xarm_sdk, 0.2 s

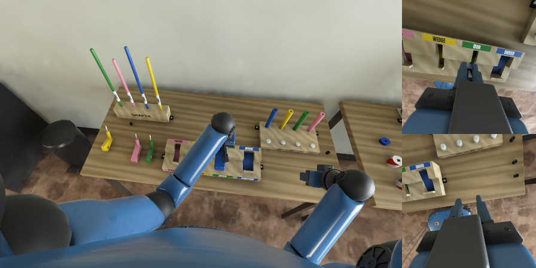R 378 -349 188, 41 0 -91, 0 -100 0, 34. L 493 -33 135, 16 -5 -99, 0 -100 5, 14. Base. Camera 98 8 872, 52 6 -85, 11 -99 0
right.set_servo_cartesian([377.9, -349.4, 188.5, -179.8, -24.0, 0.2])
right.set_gripper_position(309)
left.set_servo_cartesian([493.4, -32.7, 135.0, 176.9, -9.2, 0.4])
left.set_gripper_position(126)
base.move(0.0, 0.0, 0.0)

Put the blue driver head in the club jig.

left.set_servo_cartesian([509.1, -97.2, 131.6, 176.0, -8.9, 0.5])
left.set_gripper_position(0)
base.move(0.1, 0.0, 0.0)
